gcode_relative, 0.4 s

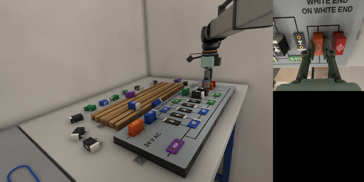R 475 -766 42, 0 0 -100, 0 -100 0, 19. Base. Camera 279 -12 256, 63 -72 -30, -77 -63 -9

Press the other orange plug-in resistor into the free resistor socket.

G91 G1 X0.0 Y0.0 Z0.0 A-0.2 B0.1 C0.1 S34.1
